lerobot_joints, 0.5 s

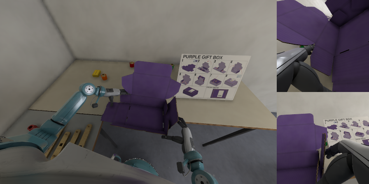R joints -31 -1 -9 130 43 -23 1, 358 -80 851, 44 71 -54, 89 -29 35, 96, tips 15 -12 123, 21 107 124, 5 106 126. L joints 10 36 -3 105 68 -62 -42, 466 258 804, 15 -17 -98, -65 73 -22, 96, tips 24 17 120, 34 -144 96, 4 -154 102. Torso joints 283. Base. Head 17 50. Camera 149 22 1334, 61 19 -77, 30 -96 0
{"right_j1.pos": -30.7, "right_j2.pos": -0.8, "right_j3.pos": -9.1, "right_j4.pos": 130.2, "right_j5.pos": 42.9, "right_j6.pos": -22.6, "right_j7.pos": 0.5, "right_grip.pos": 100, "right_thumb_x.pos": 15.4, "right_thumb_y.pos": -12.4, "right_thumb_z.pos": 122.7, "right_index_x.pos": 21.2, "right_index_y.pos": 106.6, "right_index_z.pos": 123.9, "right_middle_x.pos": 4.5, "right_middle_y.pos": 106.4, "right_middle_z.pos": 125.6, "left_j1.pos": 9.8, "left_j2.pos": 35.5, "left_j3.pos": -3.0, "left_j4.pos": 104.9, "left_j5.pos": 67.9, "left_j6.pos": -62.4, "left_j7.pos": -41.8, "left_grip.pos": 100, "left_thumb_x.pos": 24.3, "left_thumb_y.pos": 16.5, "left_thumb_z.pos": 120.5, "left_index_x.pos": 33.9, "left_index_y.pos": -143.8, "left_index_z.pos": 95.6, "left_middle_x.pos": 4.3, "left_middle_y.pos": -153.5, "left_middle_z.pos": 101.8, "t1.pos": 283.4, "forward.pos": 0.0, "left.pos": 0.0, "turn_left.pos": 0.0, "pan.pos": 17.2, "tilt.pos": 50.0}

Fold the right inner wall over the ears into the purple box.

{"right_j1.pos": -14.1, "right_j2.pos": 6.0, "right_j3.pos": -9.7, "right_j4.pos": 125.9, "right_j5.pos": 36.8, "right_j6.pos": -36.2, "right_j7.pos": 15.4, "right_grip.pos": 100, "right_thumb_x.pos": 15.4, "right_thumb_y.pos": -12.1, "right_thumb_z.pos": 122.7, "right_index_x.pos": 22.2, "right_index_y.pos": 106.1, "right_index_z.pos": 124.1, "right_middle_x.pos": 4.4, "right_middle_y.pos": 105.8, "right_middle_z.pos": 125.7, "left_j1.pos": 9.7, "left_j2.pos": 35.3, "left_j3.pos": -3.5, "left_j4.pos": 102.0, "left_j5.pos": 72.9, "left_j6.pos": -62.1, "left_j7.pos": -49.8, "left_grip.pos": 100, "left_thumb_x.pos": 20.8, "left_thumb_y.pos": 11.1, "left_thumb_z.pos": 123.2, "left_index_x.pos": 36.6, "left_index_y.pos": -143.9, "left_index_z.pos": 95.0, "left_middle_x.pos": 4.4, "left_middle_y.pos": -152.8, "left_middle_z.pos": 102.6, "t1.pos": 282.7, "forward.pos": 0.0, "left.pos": 0.0, "turn_left.pos": 0.0, "pan.pos": 17.2, "tilt.pos": 50.0}
